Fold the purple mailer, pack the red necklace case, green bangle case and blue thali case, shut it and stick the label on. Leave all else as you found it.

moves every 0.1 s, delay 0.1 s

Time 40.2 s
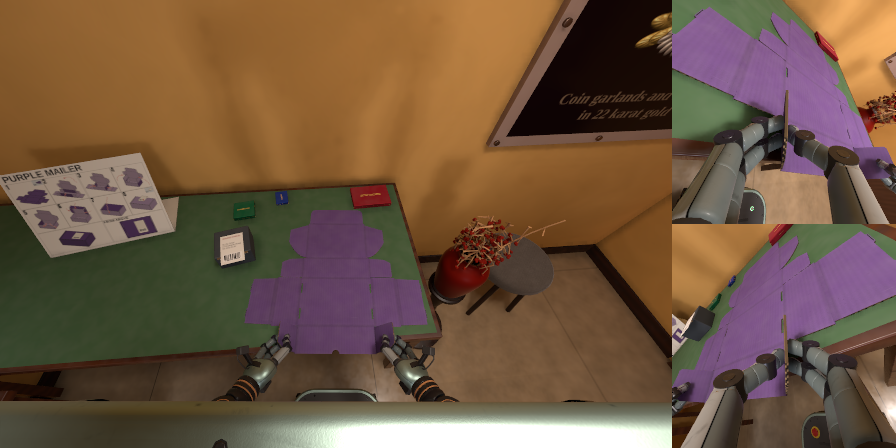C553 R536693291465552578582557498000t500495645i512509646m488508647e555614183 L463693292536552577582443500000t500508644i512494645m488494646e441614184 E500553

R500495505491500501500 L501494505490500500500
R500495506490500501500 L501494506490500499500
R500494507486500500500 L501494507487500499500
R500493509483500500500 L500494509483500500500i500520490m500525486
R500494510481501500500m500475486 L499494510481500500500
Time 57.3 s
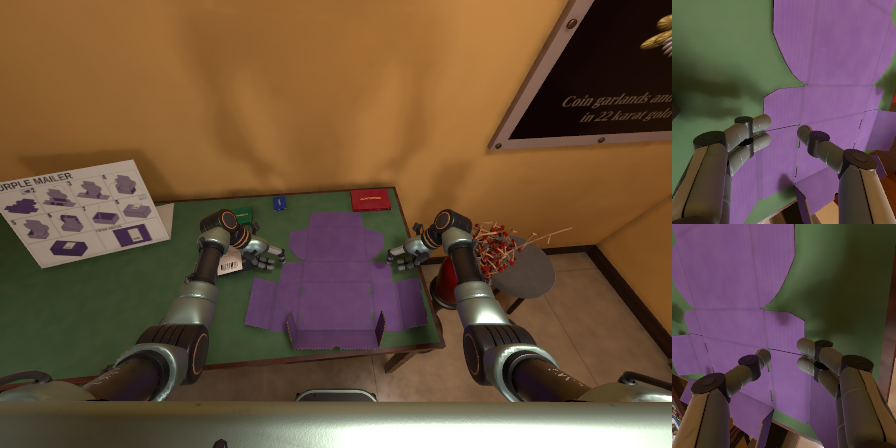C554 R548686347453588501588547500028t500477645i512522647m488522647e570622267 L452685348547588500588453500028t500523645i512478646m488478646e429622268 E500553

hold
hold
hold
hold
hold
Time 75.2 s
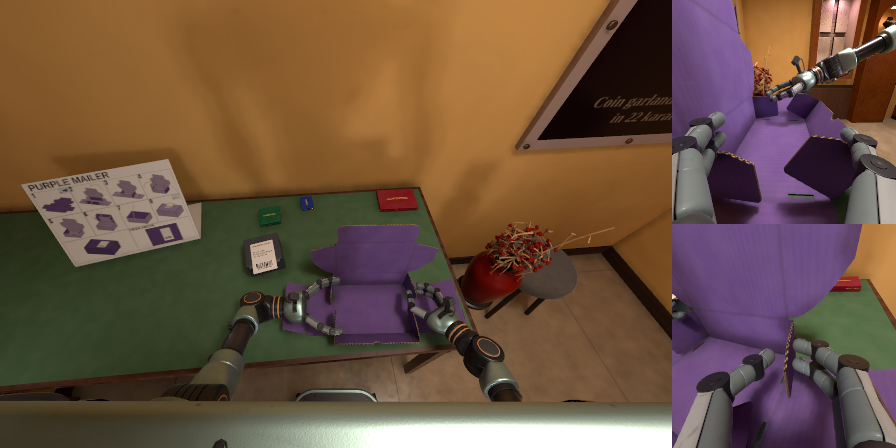C553 R561684322458537583590509542019t500481645i512518646m488517646e583622205 L500682312600503505504505400126t500574644i512427645m488426644e441630248 E500553

R525476494485498508500t500503500i500498500m500498500 L496507500t500506498i500494499m500495499
R529489498480498510500t500501501i500499501m500499501 Lt500496503i500504503m500505504
R532497499477498511500t500503499i500498500m500498500 L497507502502499500500t500498501i500500501m500501501
R533499499476498511500t500501500i500499500m500499500 L496507501t500494504i500503502m500502502
R533499499476498510500i500499500 L496507500t500493503m500501500
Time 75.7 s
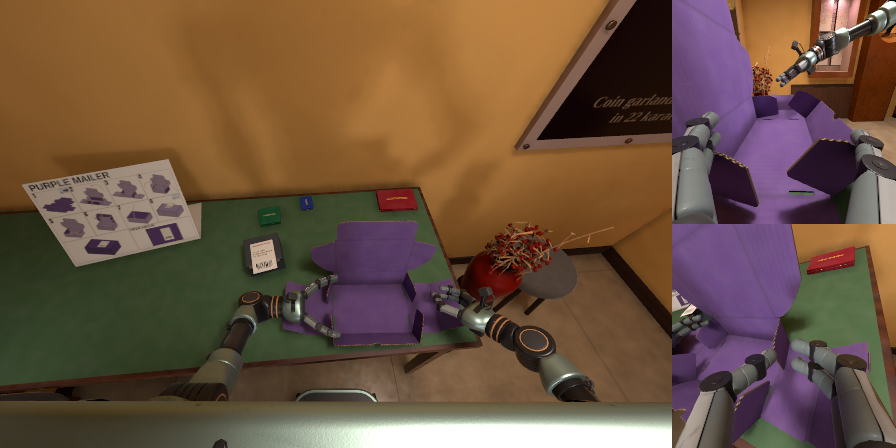C553 R576674316447554565585538538014t500484645i512516646m488515646e613604210 L498682313600503505505506400126t500582642i512423645m488422644e439630248 E500553

R533499499476499509500t500501500i500498500m500499500 L496507500t500487506i500505502m500505502
R533499499475499508500t500503499m500498499 Lt500478508i500512504m500513505
R532500499475499508500t500502500m500498500 L497507500t500469508i500520505m500521506
R532504499476499508500t500503499i500498499m500498499 L497508500t500463506i500525505m500527506
R531509498477499508500t500501501i500498501m500499501 L498508500t500469502i500521504m500524505
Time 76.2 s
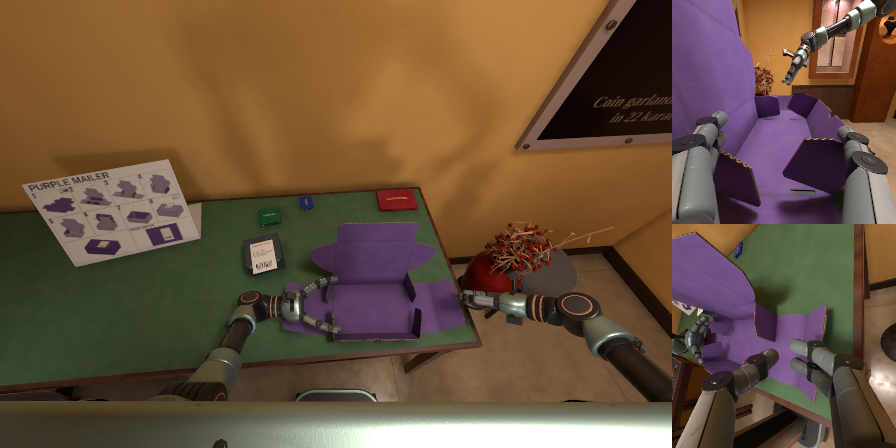C553 R592674314436567539576562518010t500486645i512514646m488514646e621600221 L498681313600502505505506400115t500564649i512434649m488430648e439630249 E500553

R522522499482499506500t500503499i500497499m500498499 L499507499503500501500t500479497i500516502m500519503
R512535499488498505500t500499501i500500501m500501501 Lt500492496i500508500m500511501
R503538499494498504500t500504500i500495500m500496500 Li500505498m500509499
R499532499497498503500t500503501i500496501 L499504497t500505498i500501497m500507498
R499530499t500504500i500495500m500495500 Lt500512500i500493498m500500498
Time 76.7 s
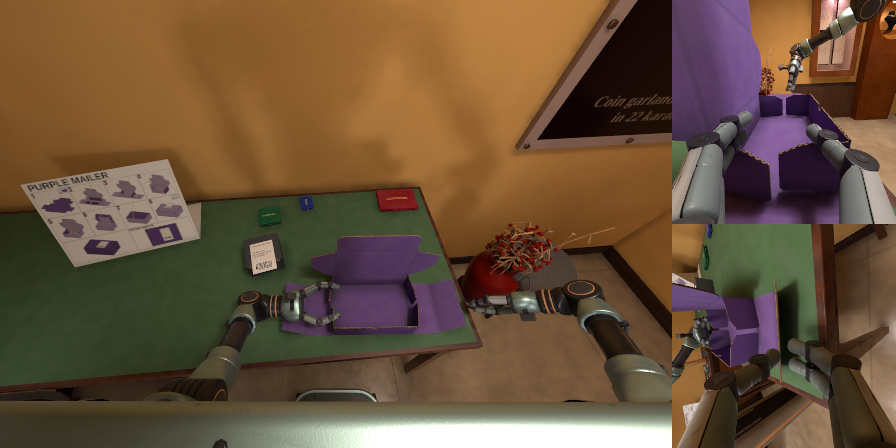C553 R603687313427566519567574501007t500488645i512512647m488512646e611611240 L498682313600503506505509401063t500534649i512457652m488451651e439630249 E500553

R495526499499499501500t500505500i500495500m500495500 L500504497t500514500i500490499m500496499
R483517499i500496500m500496500 L499505497500501501500t500515500i500489499m500493499
R473507499t500504498i500496498m500497499 L499506497t500518498i500488498m500491498
R472501498t500514492i500487494m500489495 Lt500518497i500489497m500490497
R477499499t500524485i500480489m500482490 Lt500517497m500491498
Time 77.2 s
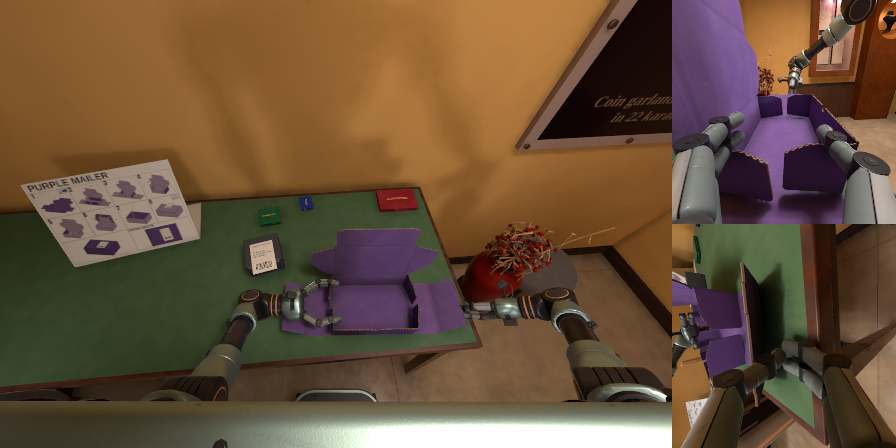C553 R597699312425564516565576501000t500494645i512505647m488505646e604615249 L498682314600503505505509401085t500548648i512446649m488446649e439630250 E500553

R478499500t500524485i500480489m500481490 Lt500515496m500494498
R479499501t500517491i500486493m500487494 Lt500513496i500498499m500497499
R480499501t500510495i500491496m500492497 Lt500511497
R481497501t500506496i500494497m500495497 Lt500505498i500502500m500503500
R487492503499498500500t500501498i500499499m500499499 Lt500502499m500505500
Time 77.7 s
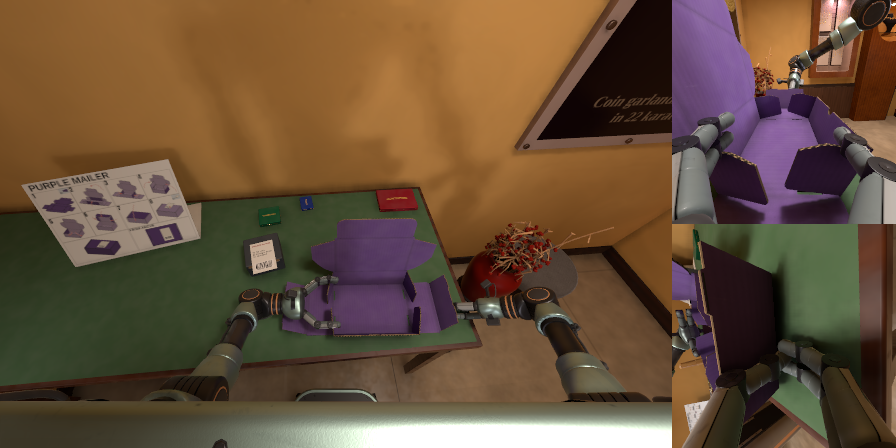C553 R585698313426565516566575501000t500499643i512502645m488503645e601618242 L498681314600503505505507400111t500565644i512438647m488435646e439630250 E500553

R492487505498497500500t500494500i500504500m500504500 L498510496t500490502i500504501m500506502
R496486506498497501500t500482502i500517501m500516502 L498511497t500477503i500512502m500514503
R496489505498498502500t500488503i500509502m500509502 L498511498503500501500t500466502i500521502m500523503
R496490505498498503500t500480503i500514501m500514501 Lt500465497i500525500m500527501
R495490505t500485503i500506500m500505500 L499510498502501501500t500475495i500521498m500523499
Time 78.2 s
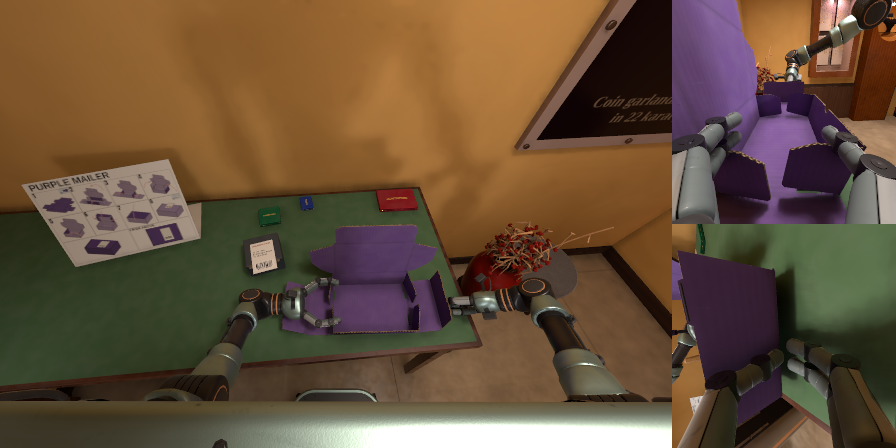C553 R582693315424564511564577501007t500490643i512514647m488514647e601618243 L498682315600503505504509400071t500540647i512454649m488449648e439630251 E500553

R491488505499499503500t500475503i500512500m500512500 Lt500481494i500517496m500523497
R487487506500500505500t500480503i500504500m500504500 L499509496t500492498
R486487507500500506500t500471503i500511500m500511500 L499510495t500504501i500499499m500512498
R487489505500500505500t500473501i500509500m500509500 Lt500511503i500493501m500505499
R492493503t500478500 L499509496498501500500t500516503i500490501m500497500
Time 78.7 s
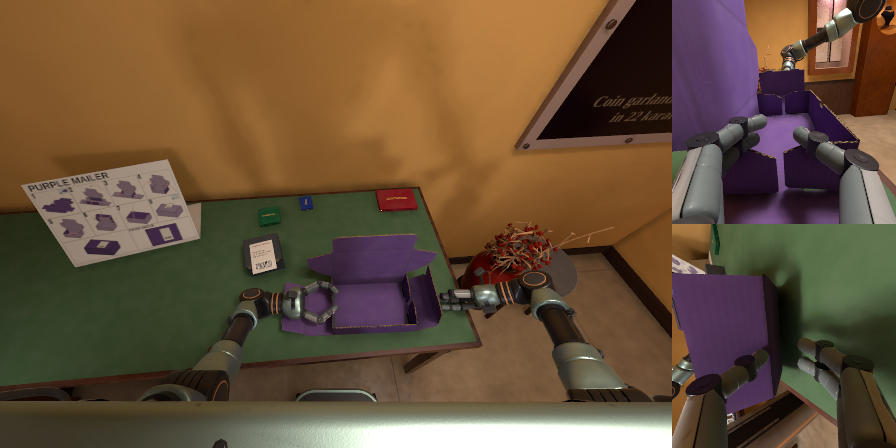C553 R579687317420559509559581501035t500471645i512524647m488524647e601618244 L498683315600503504504512401032t500519642i512473645m488466646e439629253 E500553

Lt500513503i500496501m500500501
R497499501t500493501 L500510495t500521503i500490501m500491501
Rt500499501 Lt500513503i500498501m500497501
Rt500502501 L499511495498501501500t500517501i500496500m500493500
Rt500504501 Li500500499m500495500
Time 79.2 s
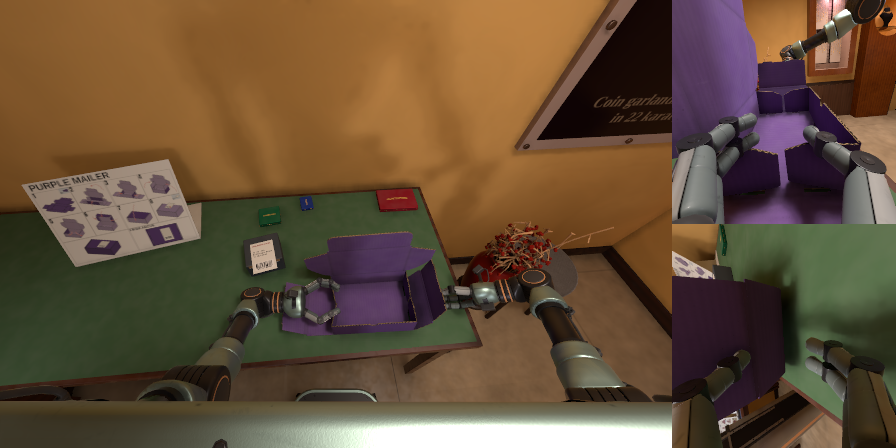C553 R577685318418557509557582501060t500454645i512532647m488532647e601618245 L499683316600502504503512401050t500531645i512462647m488465647e439629254 E500553

Rt500505501 L499512495498502501500t500516501i500499500m500494500
Rt500505501 L500512494i500501500m500496500
Rt500504500 L500512493t500515501
Rt500503500 L500512492499501502500t500513500i500503500m500497500
L499512491t500513500
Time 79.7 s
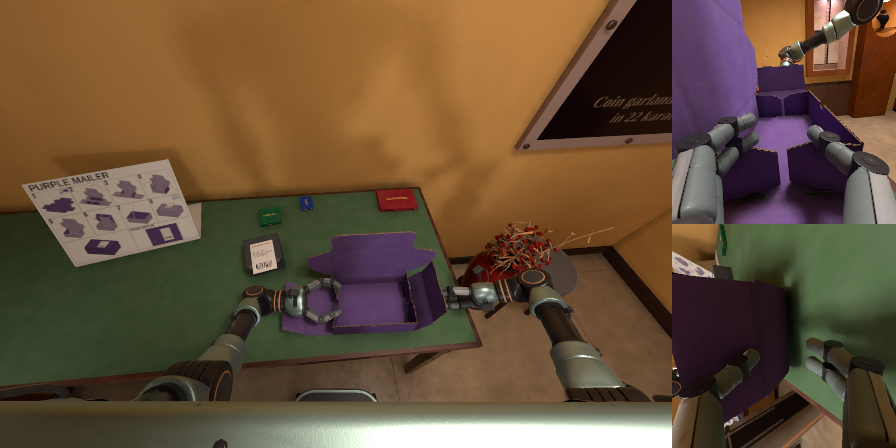C553 R577685318418557509557582501049t500465646i512532647m488532647e601618244 L500683316600502502502512401055t500535646i512462647m488464647e440628256 E500553

L499512491t500513500
Rt500499500
Lt500514500
Lm500499500
Rt500497500
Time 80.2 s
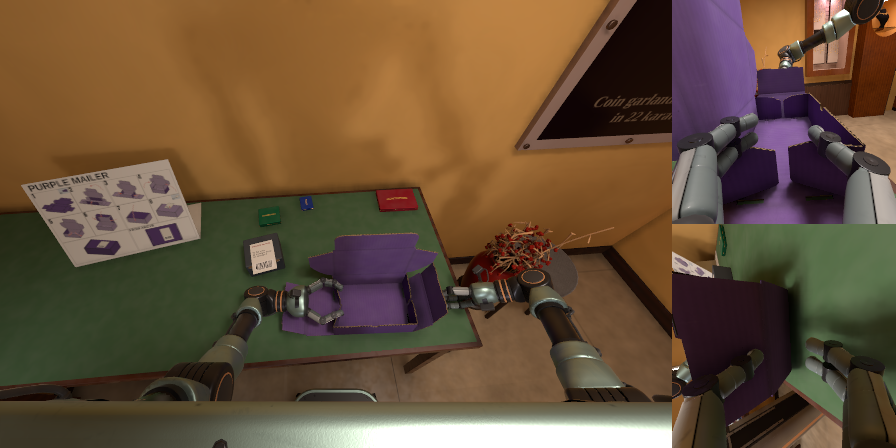C553 R577685317418557509557582501046t500469646i512532647m488532647e601618244 L501683315600502502502512401055t500535645i512464647m488463647e441629255 E500553

R499499500 L496512492500500501500t500515500m500498500
R501500500t500496500 L495510492503500501500
R503502500 L493507493505500502500t500516500i500499500m500497500
R504502500t500497500 L493506493506500502500
R504502499 L494505492506500501500t500515499
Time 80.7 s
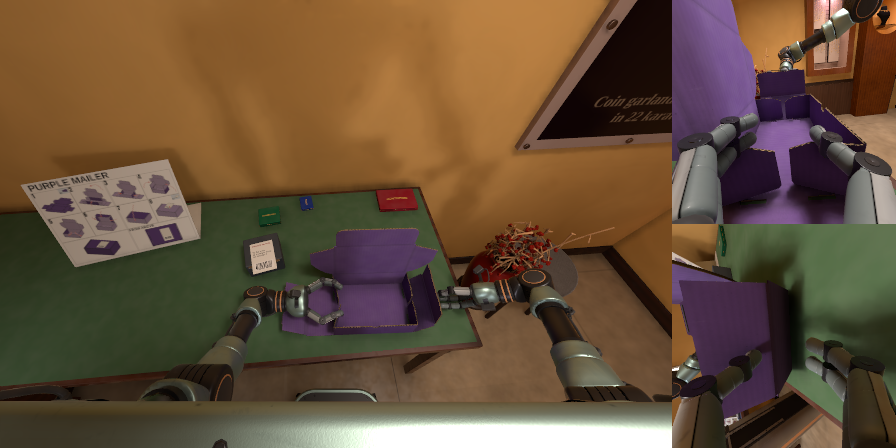C553 R578686317418557509557582501048t500466645i512532647m488532647e601618244 L500682316600503503502515401058t500538646i512464647m488461647e440629254 E500553

L495505492505500501500i500499500m500502500
Rt500499500
Lt500501500i500502500
Rt500500501 Lt500492499i500505499m500506499
Lt500487499i500509499m500510499
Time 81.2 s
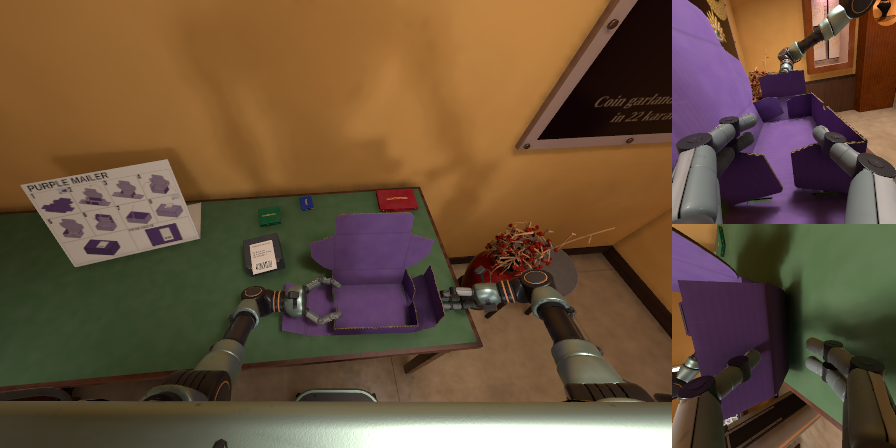C553 R579686317418557509557582501049t500465645i512532647m488532647e601618245 L500681315600503504503520402062t500540645i512463646m488459647e440629252 E500553

Rt500501501 Lt500491499i500507499m500511499
R498500500t500501500 Lt500499500i500502500m500507500
Lt500504501i500498500m500503500
Lt500507501i500496500m500500501
Lt500507501i500495500m500499500
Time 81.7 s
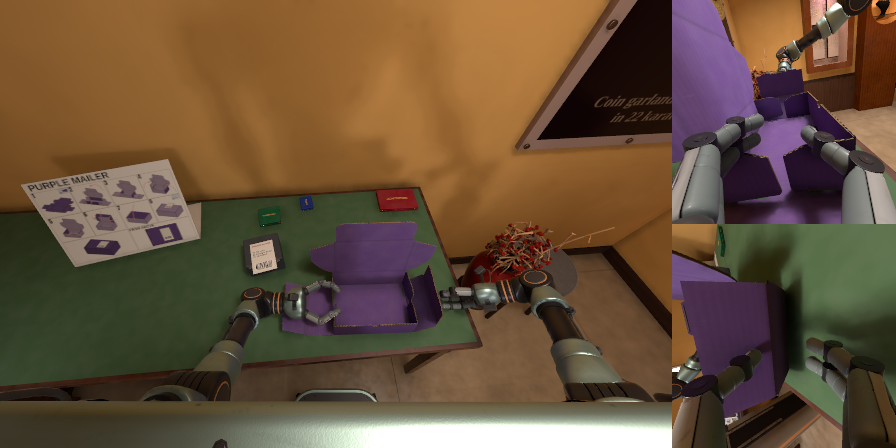C553 R579687317418557509557582501047t500467646i512532647m488532647e601618246 L499682315600503503503521402043t500528644i512469646m488466646e440629252 E500553

Lt500507501i500496501m500499500
Lt500507501i500497501m500499500
Lt500507501
Lt500507501i500499500
Lt500507501
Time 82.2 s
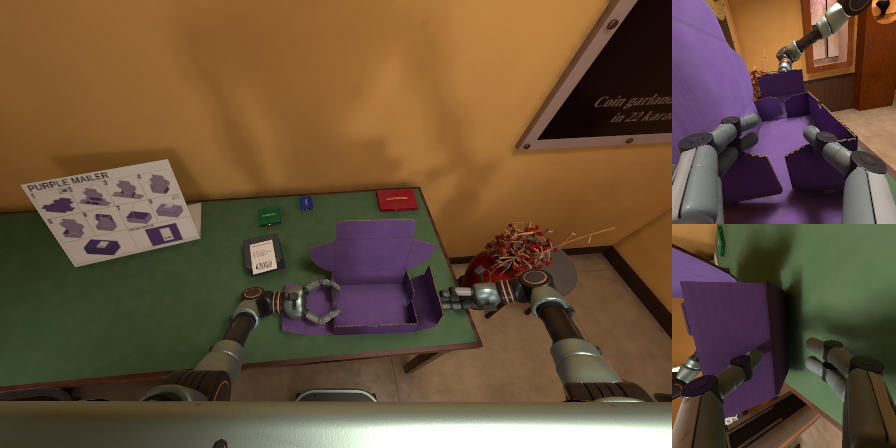C553 R579687317418557509557582501047t500467646i512532647m488532647e601618245 L499682315600503503503522402049t500530644i512465647m488463646e440629252 E500553

R497499501 Li500499500
R495498502 Lt500507501m500500501
R493496503500499500500 L499506495498500500500m500500501
R493496502 L500507495496500500500t500506501i500501500m500501500
R494497502t500499500 L500509495494500501500i500500501
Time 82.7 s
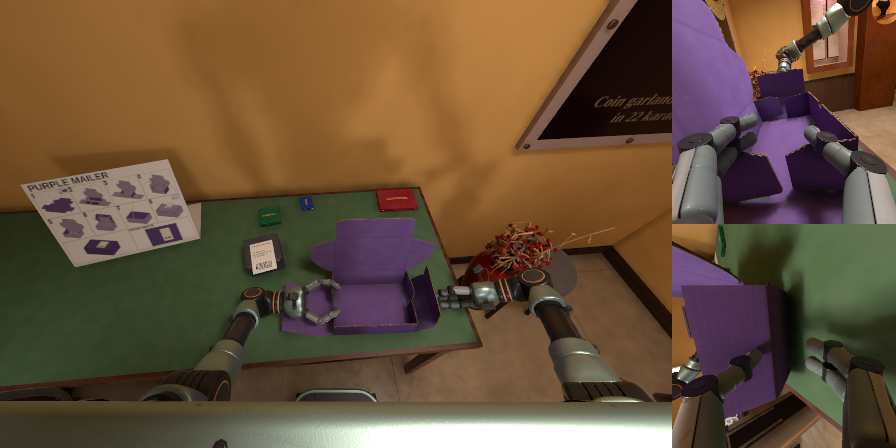C553 R577686318418557509557582501047t500467646i512532647m488532647e600618246 L500682315600503503503520402051t500531645i512464646m488462647e440629252 E500553

L500510495494500501500i500500501
L500510495495500501500t500507501i500499500
L498510496496500501500t500508501i500500499
Rt500498500 Lt500509501
Lt500510501
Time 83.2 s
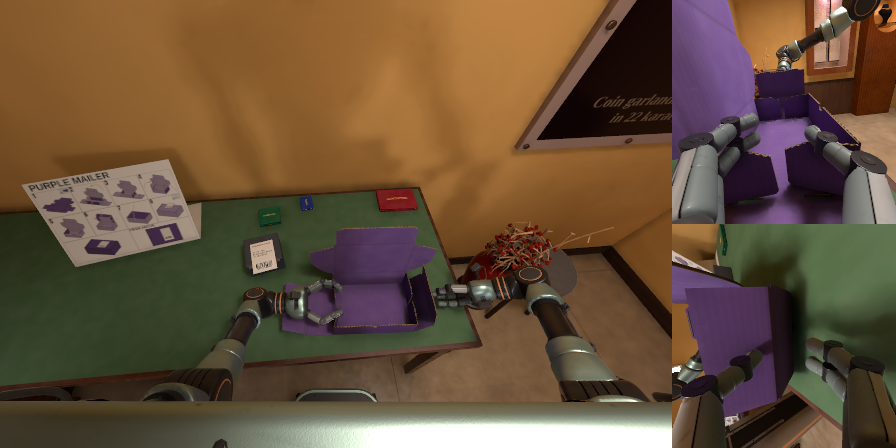C553 R576685319418557509557582501047t500467645i512532647m488532647e600619247 L501683315600503503503515401050t500532645i512464647m488467647e441629253 E500553

Lt500511500m500496500
L497510496t500511500
Lt500511500m500495500
R499500501 Lt500511500
Lm500494500
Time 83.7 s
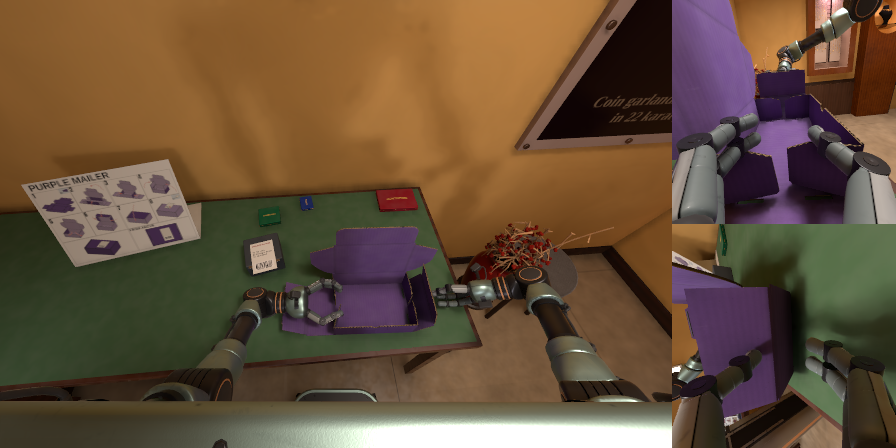C553 R576686319418557509557582501048t500467645i512532647m488532647e600619247 L501682315600503504503514401053t500535645i512464646m488466647e441629253 E500553

Lt500510500
Lt500510500m500494500
hold
R497499501t500498500i500502500m500502500
R492498502501501501500t500497500 Lt500509501m500495500
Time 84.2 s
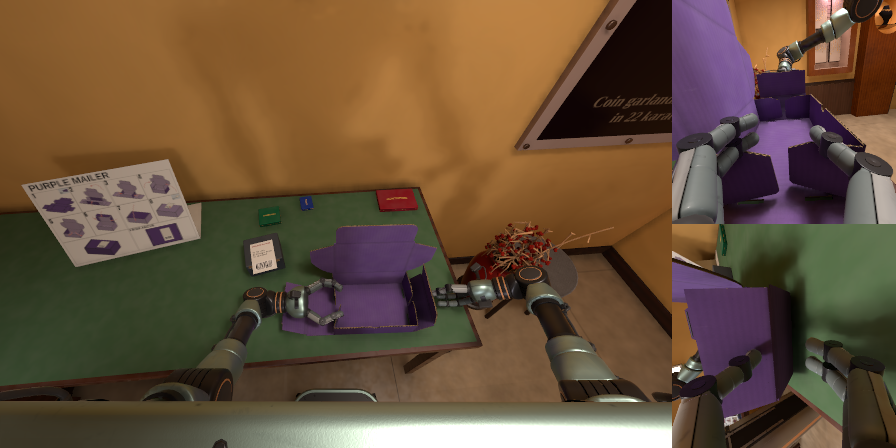C553 R576686319418557509557582501048t500466645i512532647m488532647e600619247 L501682315600503504503514401056t500537645i512464646m488464646e441629253 E500553

R487497503501502503500t500496500i500503500m500503500
R485497504501502504500t500496500
R484496504502502503500t500495500i500504500m500504500
R484496504502503503500t500495500m500503500
R484497504502504502500
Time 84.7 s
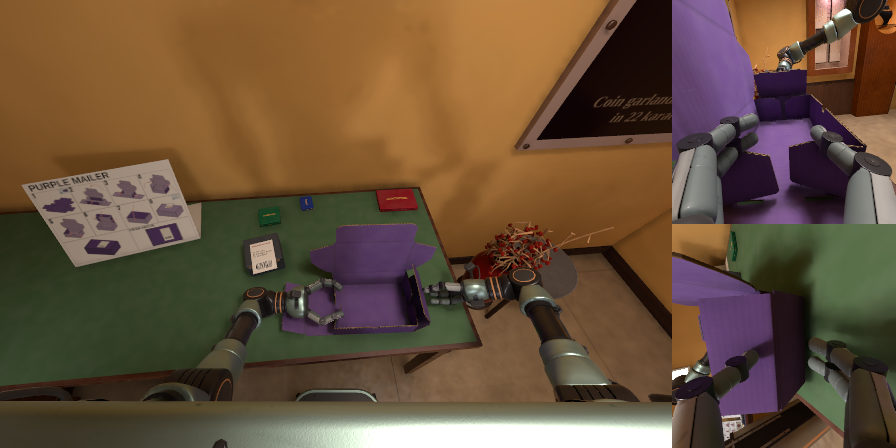C553 R569684321415552514552585502057t500461645i512536647m488536647e597620245 L501682315600503504503514401057t500538646i512464646m488463646e441629253 E500553

R484498505503506499500
R483499506505508495500t500500501i500499500m500499500 Lt500507500
R483499506507510494500t500505500i500496499m500496499
R483499507507510494500t500511499i500492499m500493499
R485501507508511495500t500518497i500487498m500487498
